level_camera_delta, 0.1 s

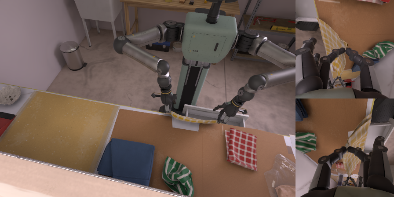R 139 949 633, 20 96 -21, 25 15 96, 0, tips 0 -3 143, 23 83 143, 0 14 144, -23 77 146. L 433 948 566, -30 95 -10, -17 -15 -97, 0, tips 0 11 145, 23 -77 145, 0 -6 147, -23 -77 145. Base. Camera 1979, 0 79 61, 100 -1 0

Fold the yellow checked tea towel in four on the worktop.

R494509478503499499500t500507496i500505497m500489496r500499500 L495509478503501499500t500488495i500500500m500518491r500500500 B500500500
